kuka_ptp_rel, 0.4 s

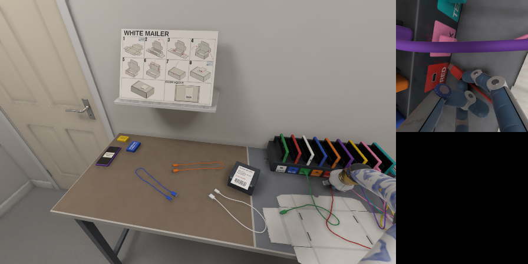R joints 55 63 37 70 134 -26 10, 667 -379 16, 52 -18 -83, -79 26 -55, 15, tips 0 28 102, 8 4 146, -8 5 145. Torso joints 531. Base. Camera 26 165 721, 79 13 -60, 17 -99 0

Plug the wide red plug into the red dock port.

PTP_REL {A1 -0.03, A2 0.08, A3 0.00, A4 -0.10, A5 0.00, A6 -0.04, A7 -0.03}
GRIP(0.4)
SET_thumb({thumb_x 0.0, thumb_y -0.5, thumb_z -0.9})
SET_middle({middle_x -1.3, middle_y 0.1, middle_z 1.1})
